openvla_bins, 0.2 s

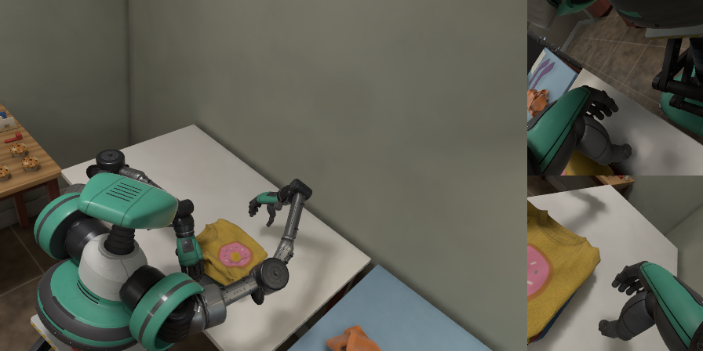R -11 158 1537, -22 79 57, -80 -48 36, 57, tips 15 11 125, 21 83 125, 4 83 125, -12 84 122, -28 86 110. L -258 320 1374, -12 74 66, -36 -65 67, 57, tips 15 -11 125, 21 -83 125, 4 -83 125, -12 -83 121, -28 -86 109. Base. Camera 1197, 18 -77 -61

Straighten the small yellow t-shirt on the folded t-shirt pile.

128 128 128 128 128 128 151 128 128 128 128 128 128 128 128 128 128 128 128 128 128 128 129 132 131 127 141 138 151 128 128 128 128 128 128 128 128 128 128 128 128 128 128 128 128 128 128
